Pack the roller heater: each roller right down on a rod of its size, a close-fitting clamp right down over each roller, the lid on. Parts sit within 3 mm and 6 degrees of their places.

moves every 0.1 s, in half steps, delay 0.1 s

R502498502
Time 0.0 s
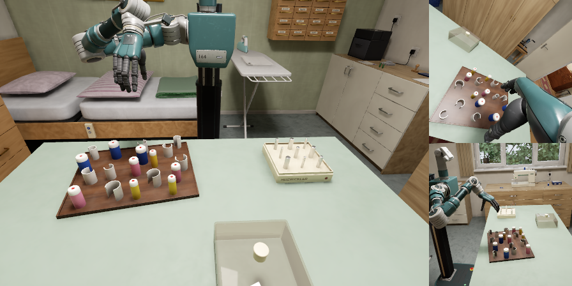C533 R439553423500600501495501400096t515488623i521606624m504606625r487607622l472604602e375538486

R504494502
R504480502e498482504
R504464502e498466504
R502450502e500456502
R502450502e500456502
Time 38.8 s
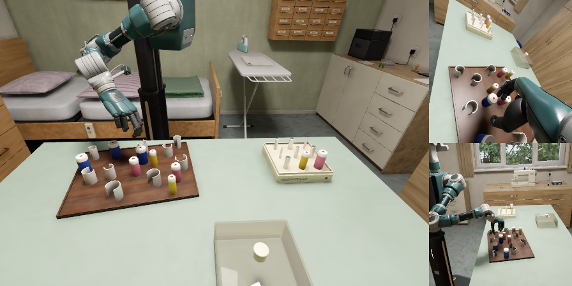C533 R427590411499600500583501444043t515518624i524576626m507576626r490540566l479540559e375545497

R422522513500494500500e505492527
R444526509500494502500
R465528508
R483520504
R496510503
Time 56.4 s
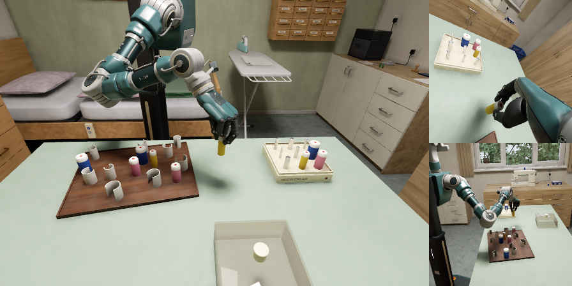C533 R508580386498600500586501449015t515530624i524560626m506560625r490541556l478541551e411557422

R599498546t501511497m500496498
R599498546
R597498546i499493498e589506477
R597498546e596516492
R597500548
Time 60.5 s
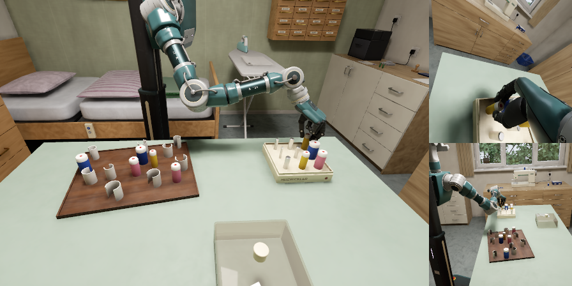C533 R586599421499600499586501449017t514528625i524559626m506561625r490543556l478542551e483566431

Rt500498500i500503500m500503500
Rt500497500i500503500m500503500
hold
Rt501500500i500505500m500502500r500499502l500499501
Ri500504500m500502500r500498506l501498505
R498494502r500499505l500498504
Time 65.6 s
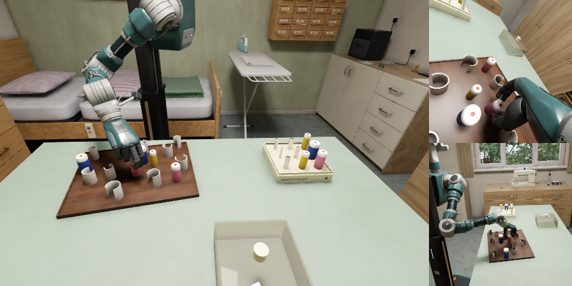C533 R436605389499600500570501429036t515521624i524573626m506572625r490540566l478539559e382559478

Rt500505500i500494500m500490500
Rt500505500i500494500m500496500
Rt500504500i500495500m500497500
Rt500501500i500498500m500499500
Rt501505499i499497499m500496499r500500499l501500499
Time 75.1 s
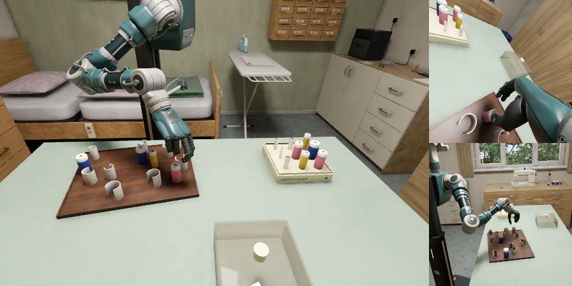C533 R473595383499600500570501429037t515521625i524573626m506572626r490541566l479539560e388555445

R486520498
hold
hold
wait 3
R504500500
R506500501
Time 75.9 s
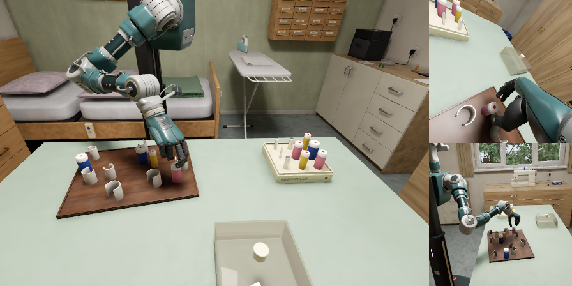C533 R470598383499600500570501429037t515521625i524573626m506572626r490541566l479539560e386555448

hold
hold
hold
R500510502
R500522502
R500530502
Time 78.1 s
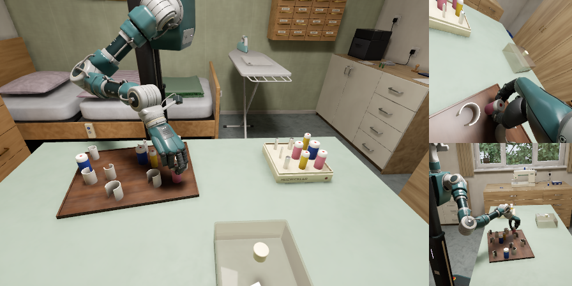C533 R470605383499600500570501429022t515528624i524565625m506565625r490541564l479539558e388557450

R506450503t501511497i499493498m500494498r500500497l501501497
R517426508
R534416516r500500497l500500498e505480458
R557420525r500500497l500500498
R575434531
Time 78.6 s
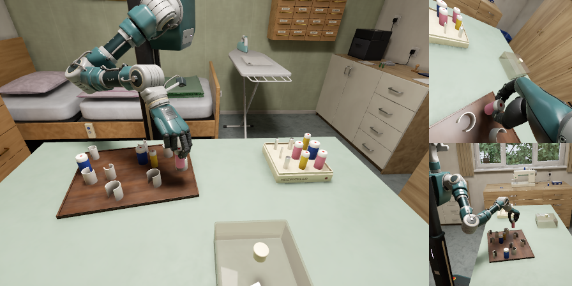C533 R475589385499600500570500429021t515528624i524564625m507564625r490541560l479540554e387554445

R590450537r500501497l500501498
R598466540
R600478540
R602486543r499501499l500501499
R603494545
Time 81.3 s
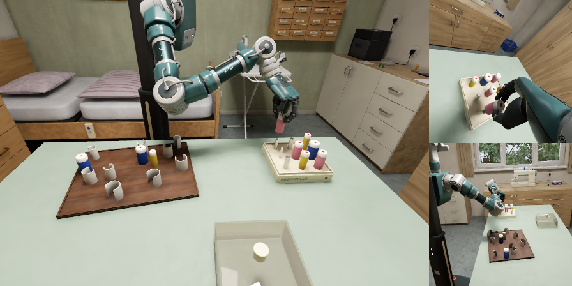C533 R557579419499600500570501428021t515528624i524564625m507564625r490542556l478541551e466560416

R498530504
R498534504
R498528502
R500524502
R498522504
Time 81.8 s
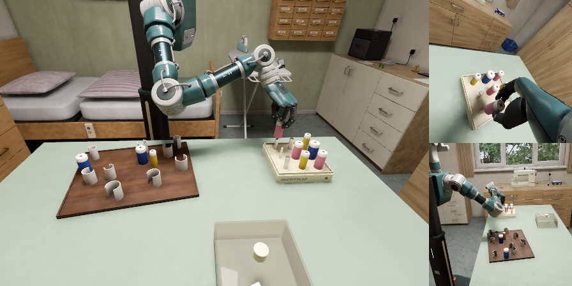C533 R557585419499600500570501429021t515528624i524564625m507564625r490542556l478541551e464562418

R500526504
R500532502
R500538502
R500538504
R500532504
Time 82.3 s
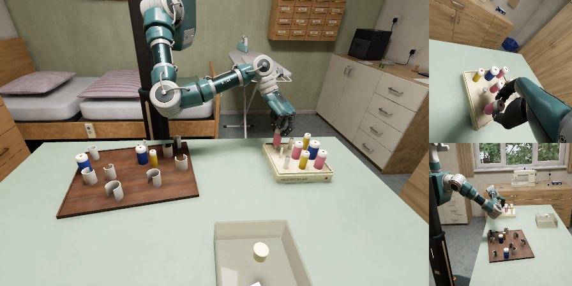C533 R557594419499600500570501429021t515528624i524564625m507564625r490542556l478541551e462565419

R498522502
R498510502
hold
hold
R500500502t501506499i500497500m500497499
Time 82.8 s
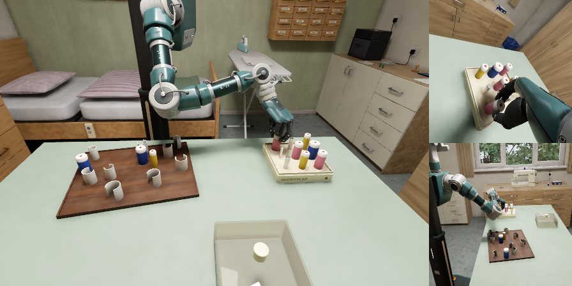C533 R557599419499600499570500429021t515528624i524564625m507564625r490542556l478541551e460566420

Rt501500500i500499500m500499500
Rt500499500i500501500m500501500
Rt500499500i500502500m500502500
Rt500498500i500503500m500503500
Rt500498500i500503500m500503500
Rt500498500
Ri500502500m500503500r500500503l500499501
Rr500499504l501498505
Rr501497505
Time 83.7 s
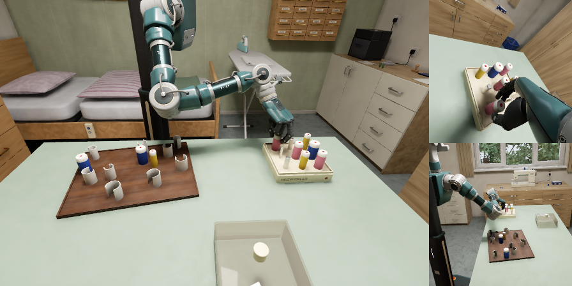C533 R557599419499600500570501429030t515524624i524569626m507569625r490542558l478541552e460566420

R496486502r500499505l500499503
R490464501r500500504l500500502
R466452498t500495500i500506500m500505500r500501503l500500502
R431460492500502500500t500494500m500506500r500500502
R401476486500504500500i500505500r500500502l500500502
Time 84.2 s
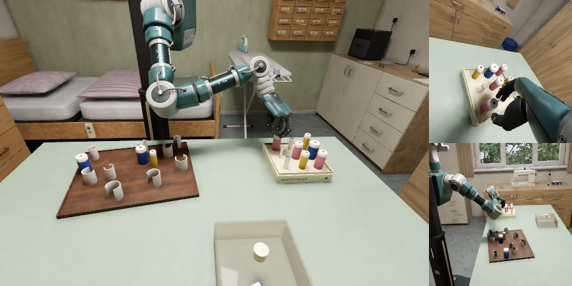C533 R553592419499600499570500429036t515522624i524572626m507573626r490541564l478539557e459564418

R389486482
R387494484500504500500e385446470
R387498484l501500501
R389498484500504502500e379454501
R389498484e379480532
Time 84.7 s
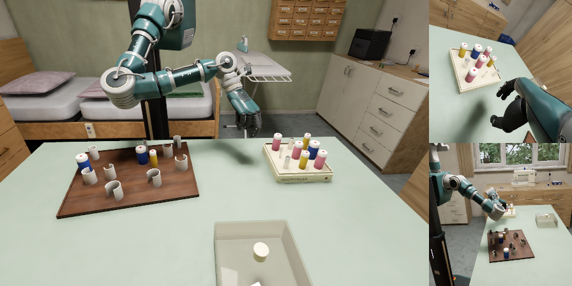C533 R524590414500600500568500426043t515518624i524575626m507576626r490540566l479539559e431553411

R387500484500504502500
R385502484
R385500484498504502500
R387500482498504502500e389492601
R387500482498504502500e406512628
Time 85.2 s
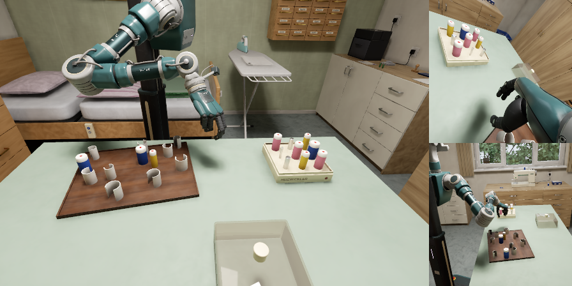C533 R495589409499600500566500425043t515518624i524575626m507576626r490540566l479539560e399548424

R387500482500504502500e424526646
R387500484500504502500e444526648
R389500484500504502500e463520641
R389502484500504502500e480518631
R391502483500504500500e482500611
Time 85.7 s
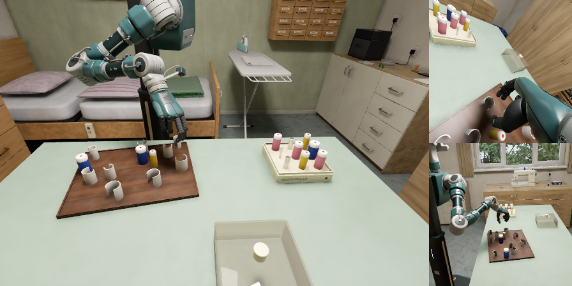C533 R465589404499600500563500422043t515518624i524575626m507576626r490540566l479539560e380552460

R391502483500504500500e485490591
R391500483e499500578
R391502485500504502500e518522571
R391504485e531534558
R393506485500502502500e527528540
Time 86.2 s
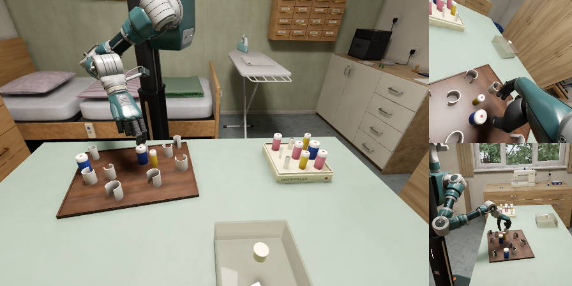C533 R436589399499600500560500420043t515518624i524575626m507576626r490540566l479539560e379554485

R393508485500502500500e523524523
R393510485500504500500e509508511
R393512483500504502500e506508501
R401514486e509510493
R417518488500502502500e505508491
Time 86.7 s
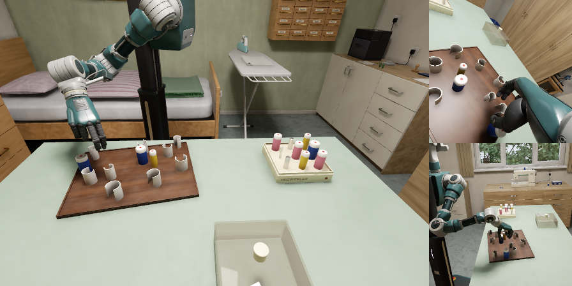C533 R407591394499600500558500419043t515518624i524575626m507576626r490540566l479539560e383559492

R437524490
R457528493500502500500
R476522497
R492512501500502502500
hold
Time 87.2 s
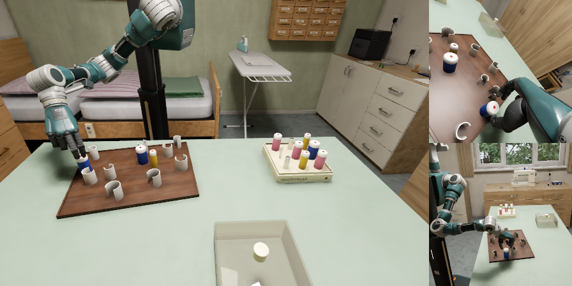C533 R394597391500600500557500418043t515518624i524575626m507576626r490540566l479539560e384560491

hold
hold
R502498500
hold
R506498499
R506498499
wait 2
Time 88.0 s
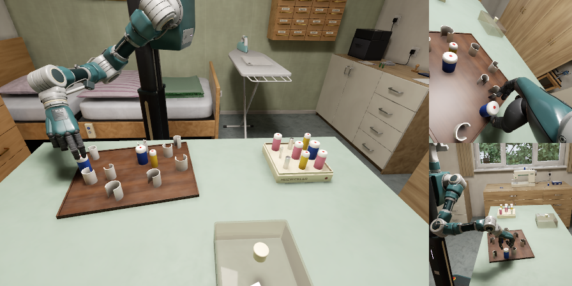C533 R394598391499600500557501418043t515518624i524575626m507576626r490540566l479539560e384560491

hold
R502510500
R502522500
R502530500
R502528502
R502522502
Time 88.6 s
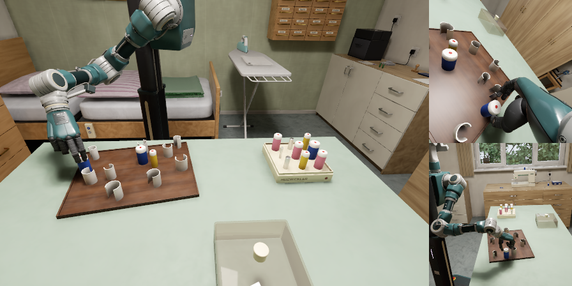C533 R394601391499600500557501418043t515518624i524575626m507576626r490540566l479539560e385561491

R502512502
hold
hold
R504500500t500503500i500497500m500497500
Rt500509500i500494500m500491500
Rt500505500m500494500
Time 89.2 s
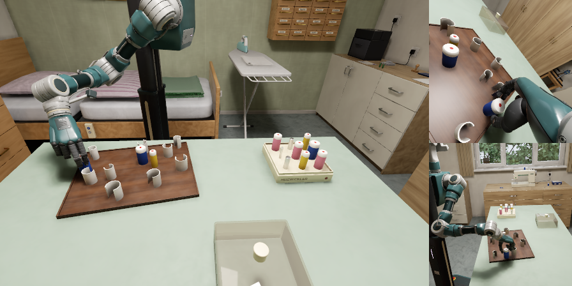C533 R394605391499600500557501418042t515518624i524575626m507576626r490540566l479539560e386562491

Rt500504500i500494500m500494500
R502498502t500504500i500495500m500496500
Rt500501500i500499500m500499500
Rt500505499i499498499m499498499r500500499l500500499
Rt501510498i499496499m499496498r500500497l500500497
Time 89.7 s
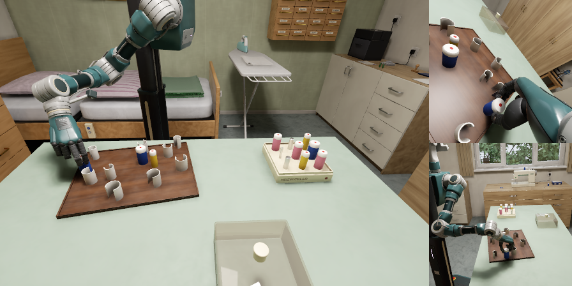C533 R394605391499600500557501418030t515523625i524568626m507568626r490540566l479539560e386562491

R502496502t501512497i499495499m500495498
R504474500m500495498r500500497l501500497
R506448501t501512497i499493498m500493498r500500497l501501498
R520424500i499492498l501501498
R538414503r500500497l500500498e492496483
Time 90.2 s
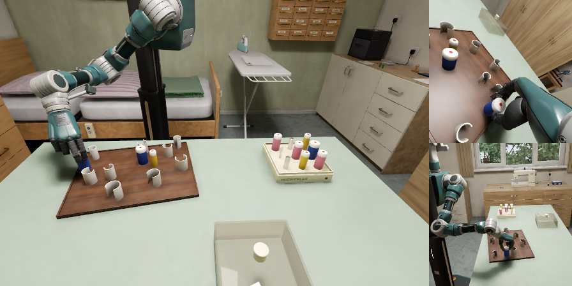C533 R394600391499600500557501418027t515526624i524568626m506568625r490540562l479540556e385560491

R560416501m500494498l500500498e507514473
R581430500r500501497l500500498e508514469
R595448499e504508466
R603462500r500501498l500501498e506510465
R609476499
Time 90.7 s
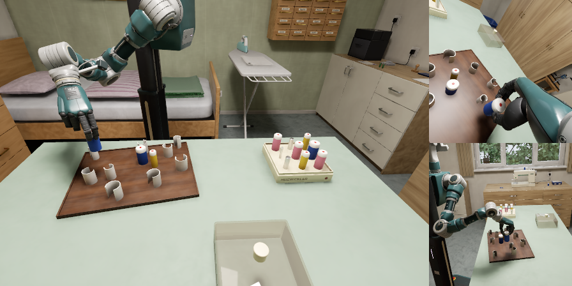C533 R411581391499600500557501418027t515525624i524568625m506567625r490541558l479540553e385561485

R613486500r499501498
R613492500
R613496500e515514443
R613498500e518512438
R613498500
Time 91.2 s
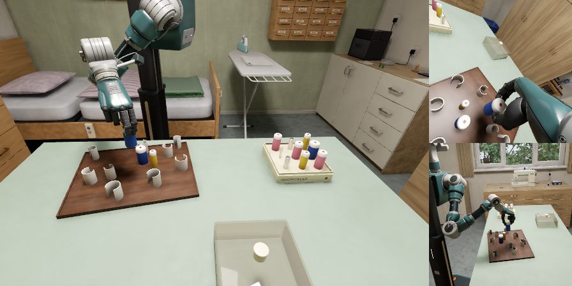C533 R440577391499600500557501418027t515525624i524567625m506567625r490542556l478541551e388565473

R613498500
R613500500
R613500500
R613498502
R613498502500500498500
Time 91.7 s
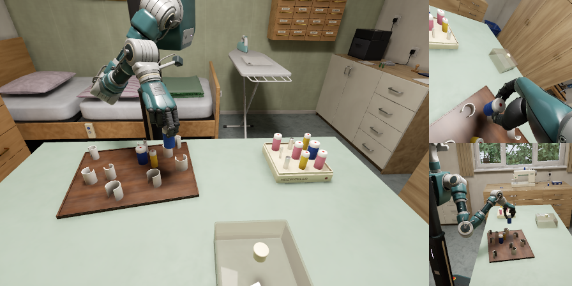C533 R469577391498600500557501418027t515525624i524567625m506567625r490542556l478541551e399570454

R611498501
R611498499
R611498499
R613498502
R611498501
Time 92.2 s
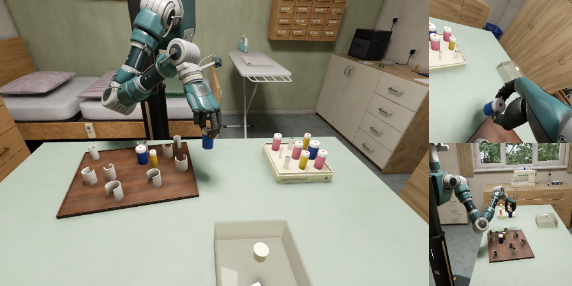C533 R498577391499600500557501418027t515525624i524567625m506567625r490542556l478541551e418572435

R611498501
R611498501
R610498503
R610498503
R608498503
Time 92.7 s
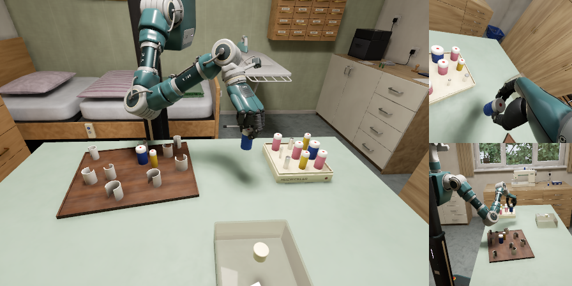C533 R527578390498600500556501417027t515525624i524567625m506567625r490542556l478541551e443569423

R604498503
R594498503
R582498506
R564498506
R546498504
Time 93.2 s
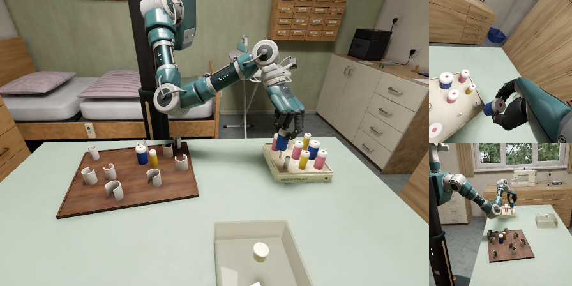C533 R553578390498600499556501417027t515525624i524567625m506567625r490542556l478541551e467566423

R524498503
R508498503
hold
hold
Rt500512497r500501499l500501500
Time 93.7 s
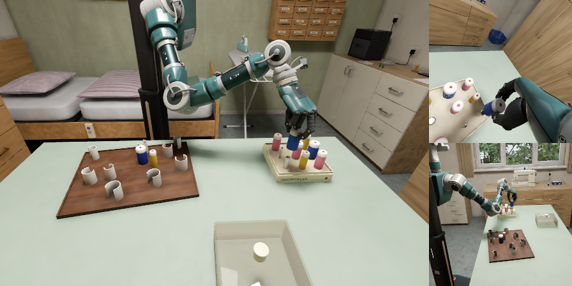C533 R560578391499600499556500417027t515525624i524567625m506567625r490542556l478541551e473565424

hold
R497498506
hold
R495500505
R498500504
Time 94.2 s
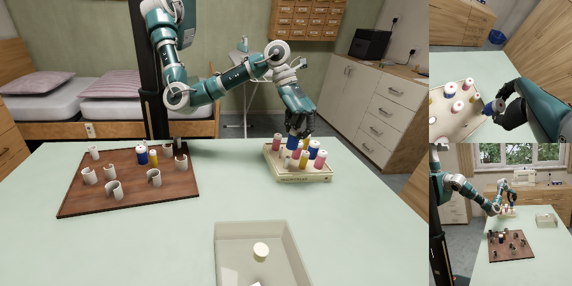C533 R560578391499600499556500417027t514525624i524567625m506567625r490543556l478542551e472565424

hold
hold
R498512502
R498530504
R498538504
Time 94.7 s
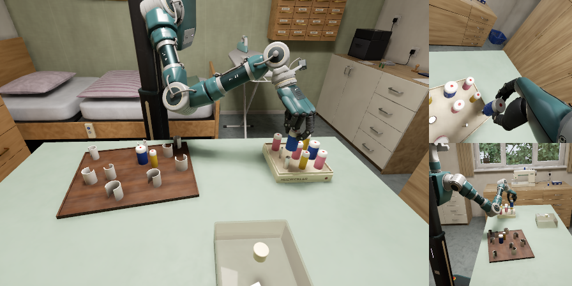C533 R559580391499600499556500417027t514525624i524567625m506567625r490543556l478542551e472566424

R500534504
R500526504
R500522502
R498524502
R498530502
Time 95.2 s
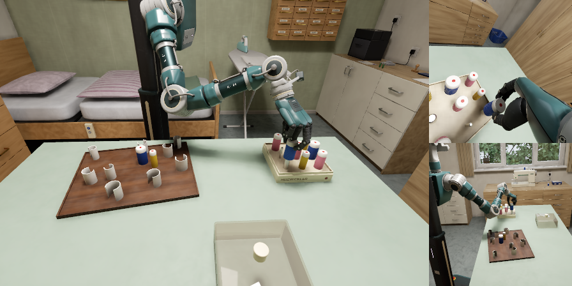C533 R560588391499600499556500417027t514525624i524567625m506567625r490543556l478542551e470568426

R498536502
R500538502
R500534502t502512498i499494499
R500524502
R498514502
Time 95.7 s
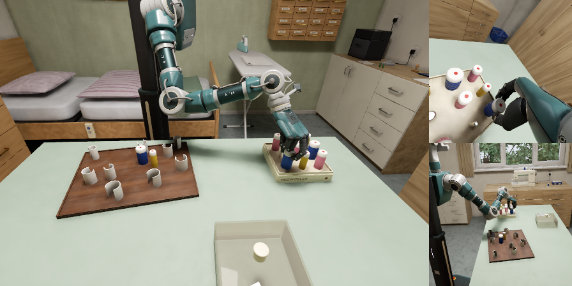C533 R559598391499600500556500417027t514524624i523567625m506567625r490543556l478542551e468571428

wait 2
Rt502511498i500495499m500496499
Rt501504499i500498499m500498499
Rt500499500i500501500m500501500
Rt500499500m500501500
Rt500498500i500502500m500502500
Rt500498500i500503500m500503500
Rt500496500i500504500m500504500
Rt500498500i500504500r500499501l500499501
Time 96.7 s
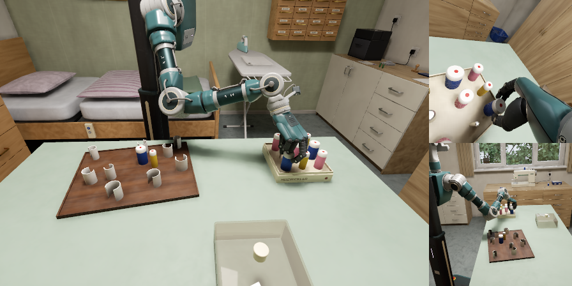C533 R559599391499600499556500417034t514521625i524570626m506570625r490543556l478542551e467571429

Rt501499500m500502500r500499502l500500503
Rt501501500r500498506l500499504
Rr500499504l501498506
R496480503
R487458505500496500500t500503500i500498500m500498500r500500506l501499504
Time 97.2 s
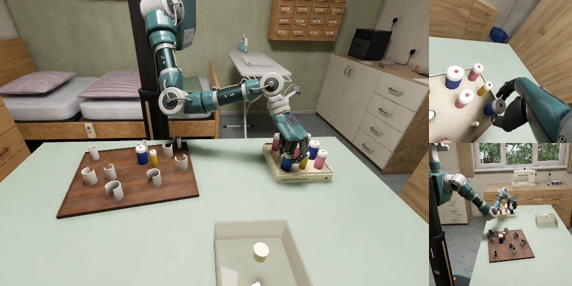C533 R559599391499600500556500417038t515520625i524573626m506572625r490541561l478540556e467571429

R461452505498486500500t501504500r500499505
R427464507500476500500t500502500m500499500
R400480508500468500500t500503500i500498500m500499500r500500501
R392488509500464500500t500501500e372484476
R390494513500464500500
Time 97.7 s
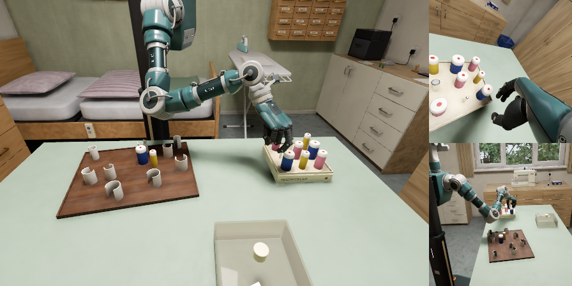C533 R543590392499600499571500429031t515524625i524570626m506571625r490540566l478539559e453570424

R392496513502464500500t500499500
R392498513502464500500
R392498511500464500500
R392500511500464500500
R392500511500464500500
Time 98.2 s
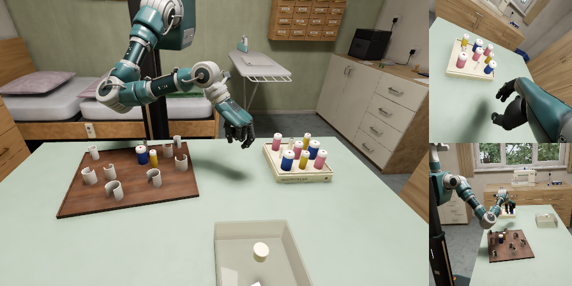C533 R515589395500600499590500456031t515524625i524570625m506570625r490540566l479539559e419564424

R392500511500464502500
R392500511502464502500e418474548
R392502511502464502500
R394504511500464502500
R394506511500464502500
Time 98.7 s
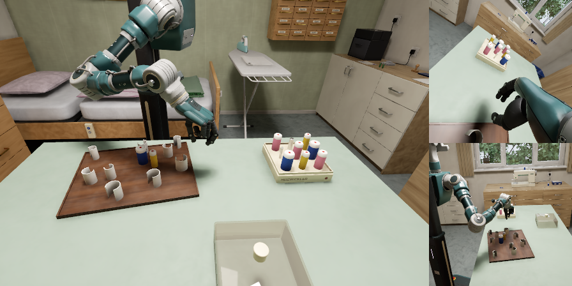C533 R487589397500600500599500488031t515524625i524570625m506570625r490540566l479539559e395556437

R394508511502464502500e457486553
R396512512502464502500e477506556
R400516512502464500500e493524556
R412520511502468500500e497520542
R426524509502472502500e491504525
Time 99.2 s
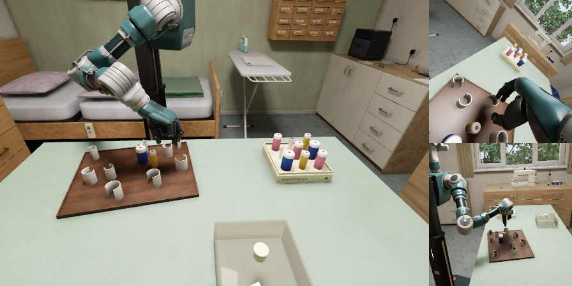C533 R459592399500600500598500519031t515524625i524570625m506570625r490540566l479539559e385555452

R447530508500478504500
R465532506500484502500
R483522504
hold
hold
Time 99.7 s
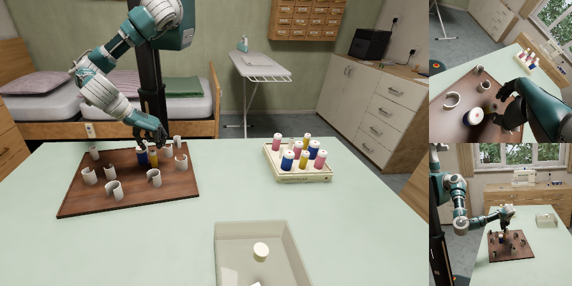C533 R448598400500600500594501533031t515524625i524570625m506570625r490540566l479539559e383555457

hold
hold
hold
R504500498
R506502499
hold
